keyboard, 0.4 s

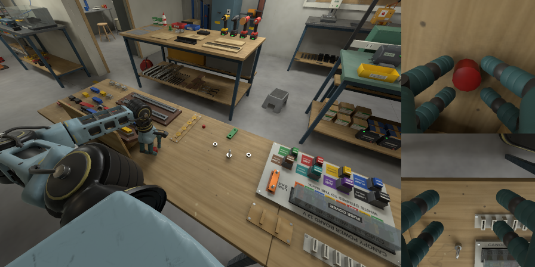R 478 387 -177, 0 100 0, -86 0 50, 54, tips 18 -35 131, 19 35 131, -19 35 131, -19 -35 131. L -218 552 432, 0 100 0, -22 0 -98, 25, tips 19 20 132, 19 -21 131, -19 -21 131, -19 21 131. Base. Head 46 46. Camera 1457, 0 72 69, 100 0 0

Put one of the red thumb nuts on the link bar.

L> f1 x20 thumb 0 -5 0 index 0 5 0 middle 0 5 0 ring 0 -4 0
